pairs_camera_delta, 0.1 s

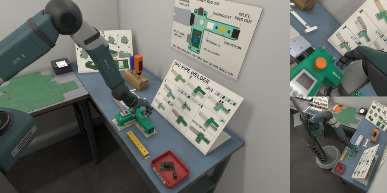R -22 102 974, -1 81 59, 82 -33 47, 63, tips 15 8 125, 21 85 125, 4 86 126. Base. Camera 1520, 1 -79 -61

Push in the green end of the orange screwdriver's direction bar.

position x=+0 y=-11 z=-8 grip=+6 thumb thumb_x=+0 thumb_y=-5 thumb_z=+0 index index_x=+0 index_y=+5 index_z=+0 middle middle_x=+0 middle_y=+5 middle_z=+0 | base forward=+0 left=+0 turn_left=+0.0
